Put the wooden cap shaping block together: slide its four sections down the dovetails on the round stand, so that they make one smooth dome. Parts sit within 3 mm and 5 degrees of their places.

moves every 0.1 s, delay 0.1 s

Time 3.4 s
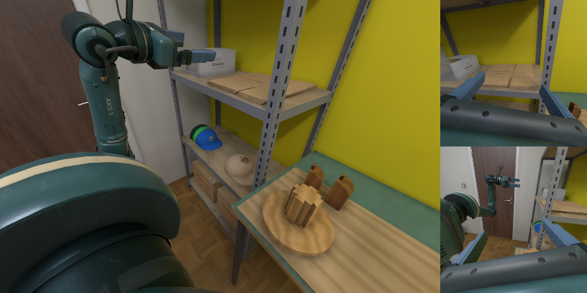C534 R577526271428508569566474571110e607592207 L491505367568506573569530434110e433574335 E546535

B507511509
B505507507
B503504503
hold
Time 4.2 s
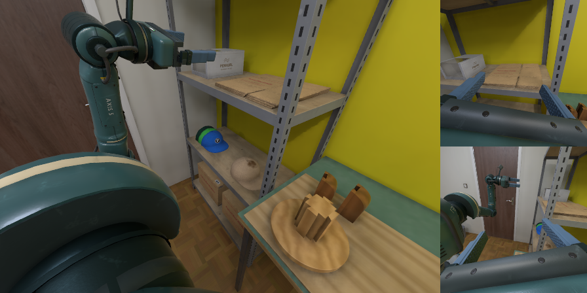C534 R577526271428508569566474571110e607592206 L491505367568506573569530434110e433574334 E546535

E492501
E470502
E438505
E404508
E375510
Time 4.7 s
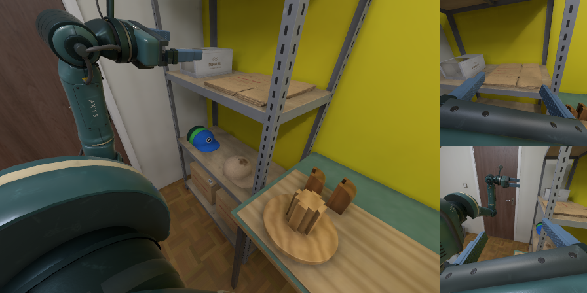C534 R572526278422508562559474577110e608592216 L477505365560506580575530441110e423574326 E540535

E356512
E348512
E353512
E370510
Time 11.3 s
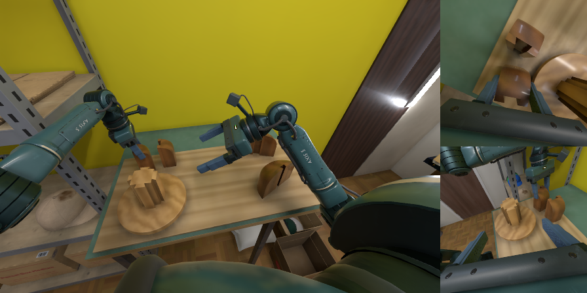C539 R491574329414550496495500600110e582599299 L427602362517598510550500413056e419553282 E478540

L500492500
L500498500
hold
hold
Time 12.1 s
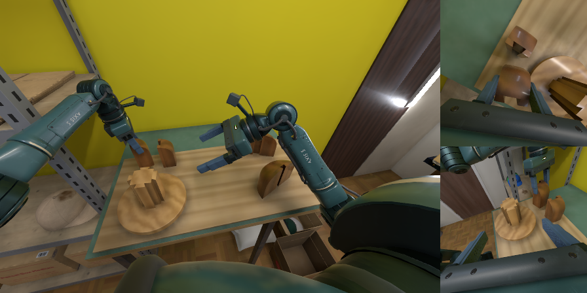C539 R491574329414550496495500600110e582599299 L429595360516598512558501419056e415554279 E478540

L509473485500472501500
L511469482500467500500
L512467479500463500500
L513467478500462500500
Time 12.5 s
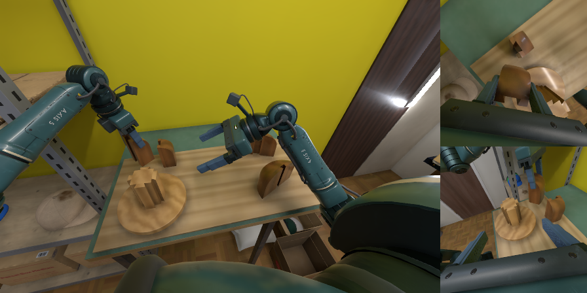C539 R491574329414550496495500600110e582599299 L433582353508598519588502453056e408554276 E478540

L514468477500463500500e489484495
L513470477500464500500e487471495
L512475478500468500500e489467496
L511481480500474500500e492472496
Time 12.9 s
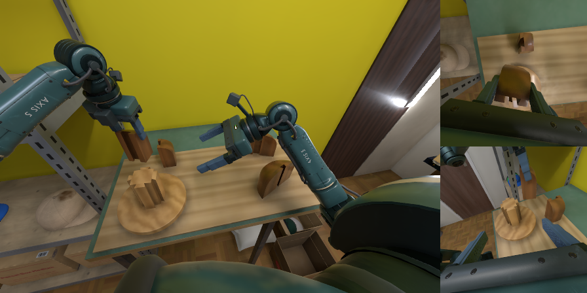C539 R491574329414550496495500600110e582599299 L439570343498598522600502501056e403545274 E478540

Re500501499 L511487481500483500500e494478496
L511492483500490500500e495483496
L507496489e497491497
Re502499500 Le499496499
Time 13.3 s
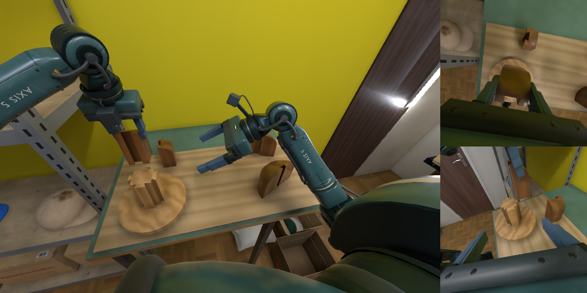C539 R491574329414550496495500600110e582599299 L443566337495598522598501518056e401537272 E478540

hold
L500499500500500500500
L501502499
L502506501499500499500e500497500
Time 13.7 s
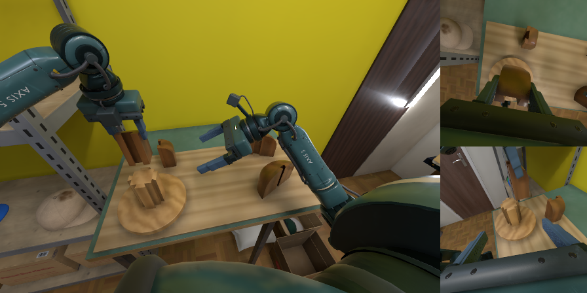C539 R491574329414550496495500600110e583599299 L443567337495598521598501519056e401538272 E478540

L504510502e500495500
L503507501e500496500
L501502500500500499500e499498499
L500500500
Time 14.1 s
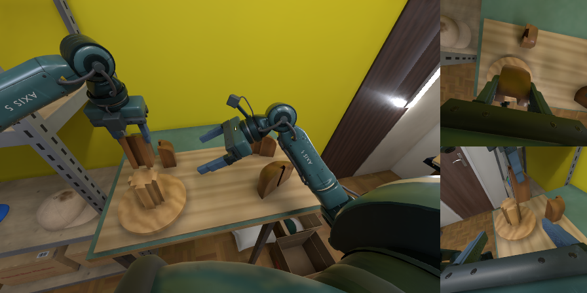C539 R491575329414550496495500600110e583599299 L445570337496598520598500518056e401537272 E478540

hold
L500500500
L500504499
L500508499
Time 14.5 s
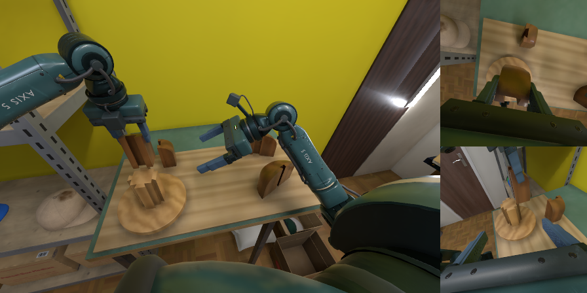C539 R491574329414550496495500600110e583599299 L444570337496598520598500518056e401537271 E478540

L500510500
L500509500
hold
L499502500
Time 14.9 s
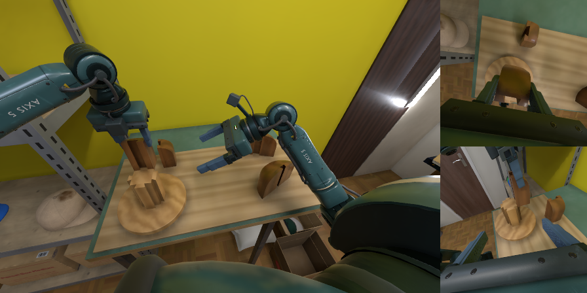C539 R491574329414550496495500600110e583599299 L445574337497598520598500518056e400539271 E478540

hold
hold
L500511500
L500522500
L500529500
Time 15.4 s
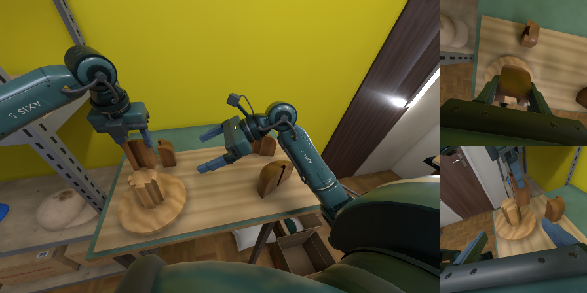C539 R491574329414550496495500600110e583599299 L444577337497598520598500518056e400541271 E478540

L500529500
L500530500
L500530500
L500528500
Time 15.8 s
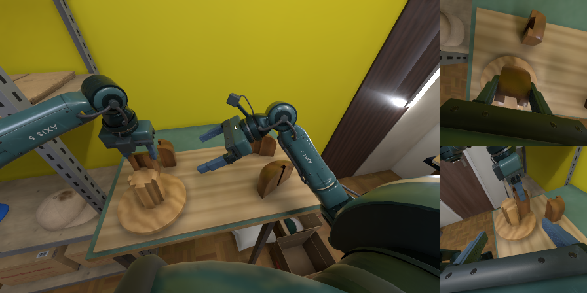C539 R491574329414550496495500600110e583599299 L445589337496598520598500518056e399547270 E478540

L500525500
L500519500
L500512500
L500507500
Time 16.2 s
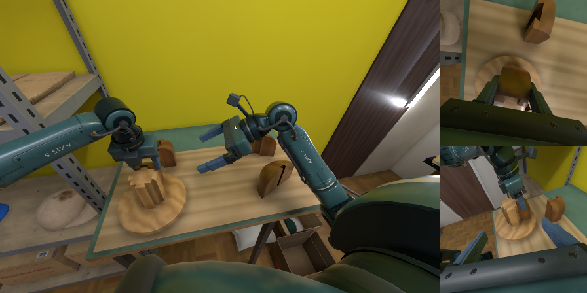C539 R491574329414550496495500600110e583599299 L445599337496598520598500518056e399552269 E478540

hold
hold
hold
R507503511500501497500 L500501500500500499513
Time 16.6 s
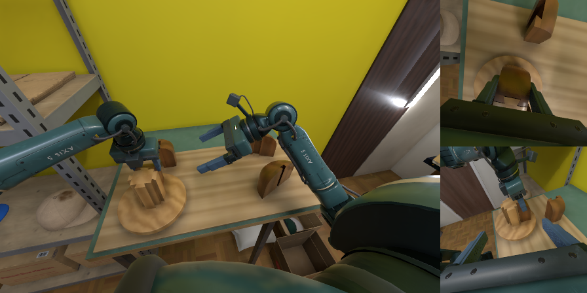C539 R491574329414550496495500600110e583599299 L444600337496598520598500518056e399552270 E478540

R515507522500502493494 L500500500500500499518
R525514533501503487500 L500497500500500500500
R532520539501503481494 L500492499
R537524543500504478500e511476518 L500480496
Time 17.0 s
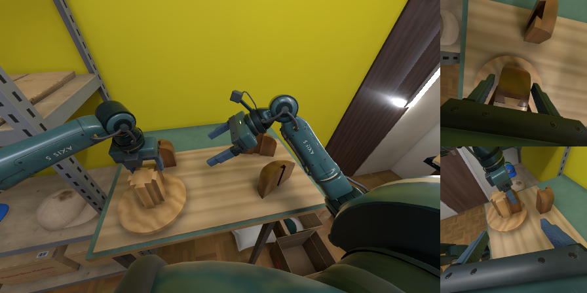C539 R501580341424564499499500600099e587592304 L444598337496598520598500518074e399551269 E478540

R540524544500505478495e508477517 L499470494
R542523543500505477500e506476517 L494465491501501500500
R545520543499505476495e506473518 L488468488503504500510
R546517541499505477500e509467518 L476478487509510501500
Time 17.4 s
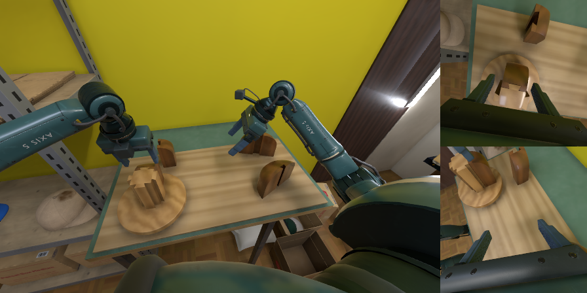C539 R518589359448585502505501600089e590582311 L442585333497597523599499516074e395545267 E478540

R548515541499505477495e508465517 L465488487516516501519
R549513540499504476500e505463517 L462495484521522499500
R550510538498504476500e499466517 L465497480522524497511
R551508536498505477500e495469516 L471496475523525496500
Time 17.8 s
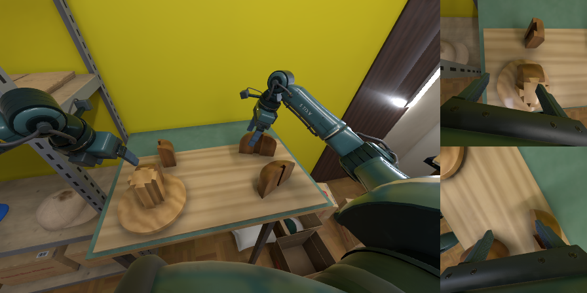C539 R539594376479598502512501599084e592567318 L428582326507588547599499488102e379548243 E478540

R548506534498505479500e489475515 L477494470523525494508
R536505530499503484500 L482492464522525492500
R520505524499501491500 L486490460520524490500
R509504516500500496500 L489488460517521490500
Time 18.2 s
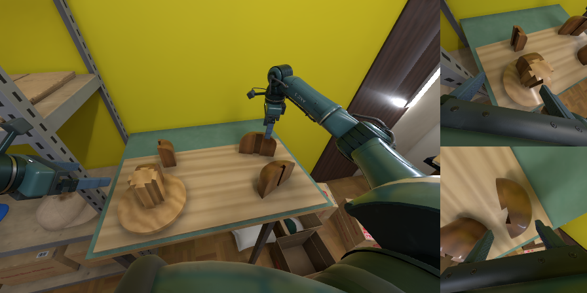C539 R555597388502600499517501599084e587559324 L420579312535568565588499453110e373549208 E478540

L491487461514518490500
R499501501501500499500 L491488465511514491500
L488492470508509493500
R499500500 L489496479505506496500
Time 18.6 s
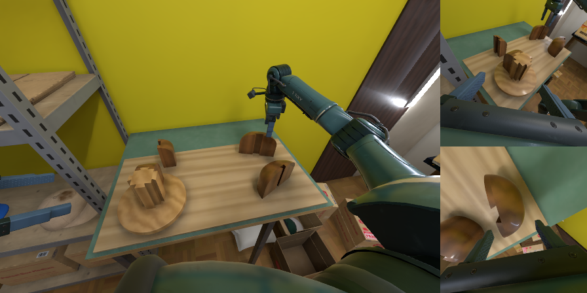C539 R555597390504600499517500599084e586559324 L416574297554552566578500437110e376541187 E478540

L494499490
hold
L500500500
hold
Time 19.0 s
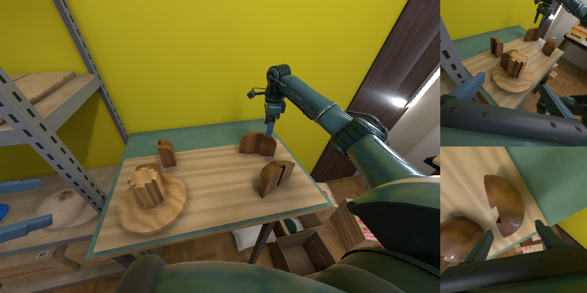C539 R555597390504600500517500599084e586559324 L414574294556550566576500435110e377539184 E478540

R501505499
R503515498
R504525498499501500500
R503531499
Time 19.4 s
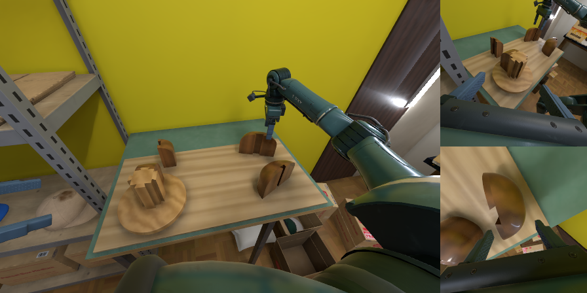C539 R556602389504600499517500599084e587561323 L414574294556550566576500435110e377539184 E478540

R502533499
R501533500
R500529500
R500523500
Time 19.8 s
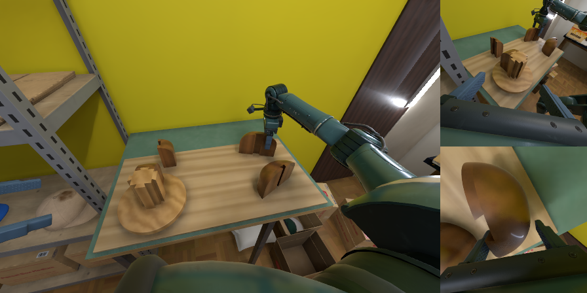C539 R557616389504600499518501598084e586566322 L414574294556550566576500435110e377540184 E478540

R500514500
R500506500
hold
hold
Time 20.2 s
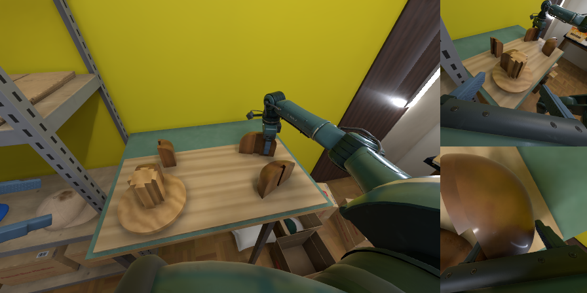C539 R557619389504600499517501598084e586567321 L414574294556550566576500435110e377540184 E478540

R501500500500500501460
R501500500500500501460
R500500500500500500460
R499500500500500500460
R499500500500500500460
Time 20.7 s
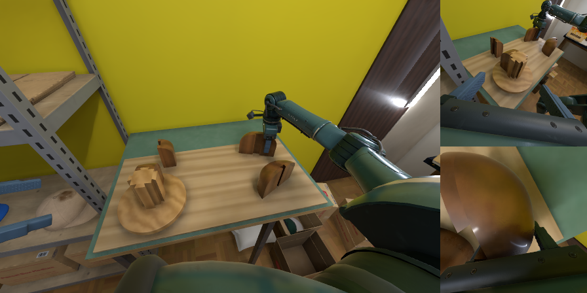C539 R557619389503600499517501598062e586567321 L414574294556550566576500435110e377540184 E478540

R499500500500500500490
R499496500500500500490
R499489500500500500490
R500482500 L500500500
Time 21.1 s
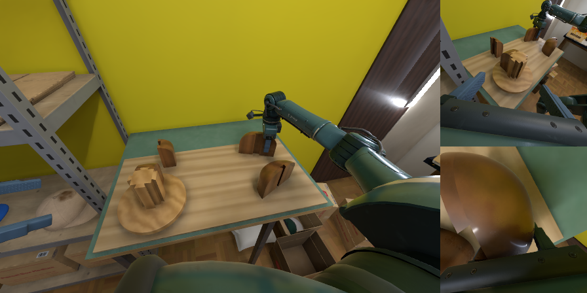C539 R557618389504600499518501598062e587566321 L414574294556550566576500435110e377539184 E478540

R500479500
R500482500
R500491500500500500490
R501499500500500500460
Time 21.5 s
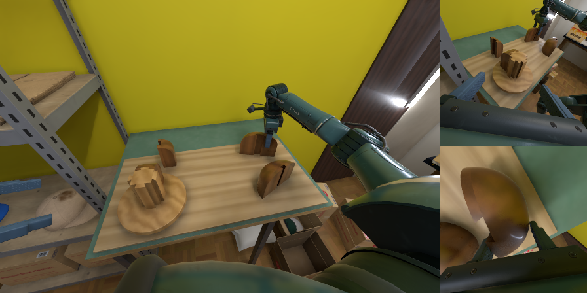C539 R557611389503600499518500598064e587564322 L414574294556550566576500435110e377540184 E478540

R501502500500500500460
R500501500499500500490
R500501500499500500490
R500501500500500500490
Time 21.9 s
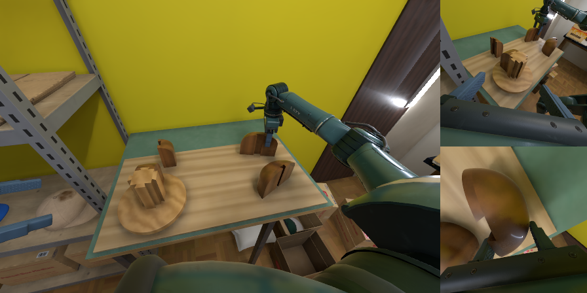C539 R557611389503600499518500598061e587564322 L414574294556550566576500435110e377540184 E478540

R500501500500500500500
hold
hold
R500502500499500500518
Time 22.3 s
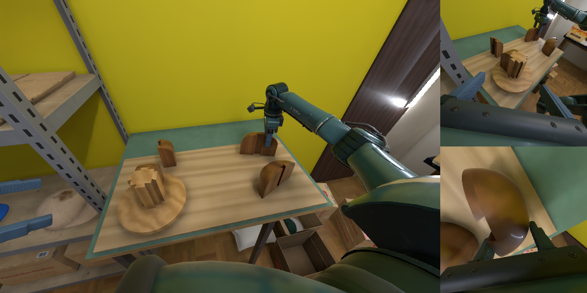C539 R557611389503600499518500598061e587564322 L414574294556550566576500435110e377540184 E478540

hold
hold
R500500500500500500500
hold
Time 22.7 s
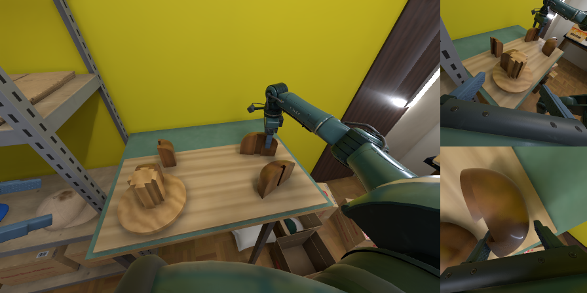C539 R557612389503600499517501598079e587564322 L414574294556550566576500435110e377540184 E478540

hold
R501504500500499500500
R501511500500497500500
R502517500500496500500
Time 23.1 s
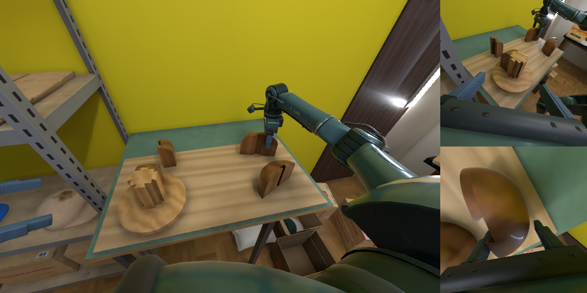C539 R557614389503600499516501599079e587565322 L414574294556550566576500435110e377540184 E478540

R501518500500496500500
R501514500500497501500
R500507500500498501500
hold
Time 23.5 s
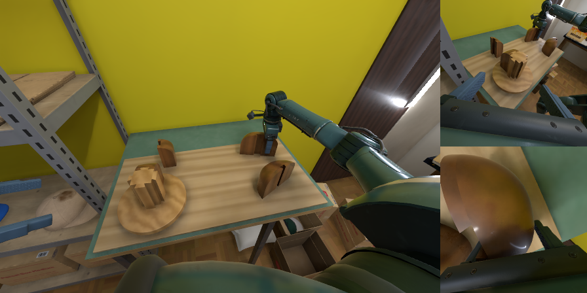C539 R557620389503600499511501599079e587567321 L414574294556550566576500435110e377540184 E478540

hold
R500499500500500500460
R500500500500500500460
R500500500500500500460
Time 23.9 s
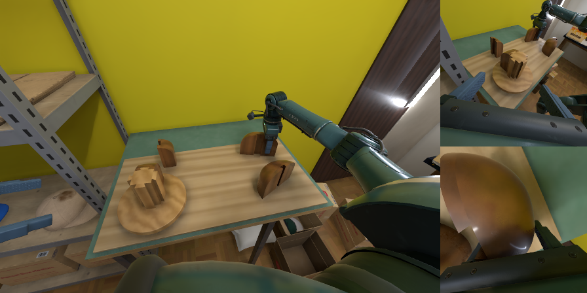C539 R557619389502600499511501599067e587567321 L414574294556550566576500435110e377540184 E478540

R500500500500500500460
R500500500500500500490
R500500500500500500490
R500499500500500500490
R500493500
